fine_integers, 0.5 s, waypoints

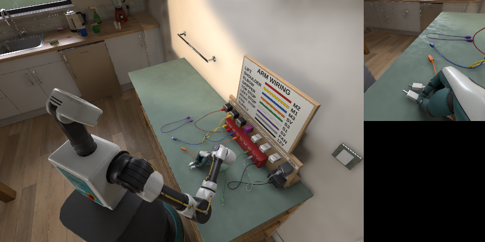R 366 -264 14, -46 37 -81, 63 78 0, 0, tips 17 42 123, 17 51 124, 7 44 67, -9 40 59, -21 40 54. Base. Camera -194 -515 1039, 60 35 -72, 45 -89 -6
36637,-26392,1366,-8478,-23892,-2756,0,1681,4220,12331,1681,5103,12444,659,4388,6682,-941,3988,5903,-2122,4009,5360,0,0,0

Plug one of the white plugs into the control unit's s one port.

36530,-26371,1411,-8367,-23914,-2732,1488,1478,2637,12421,1459,6810,12522,624,4373,7339,-979,4016,6542,-2102,3902,5896,0,1,5
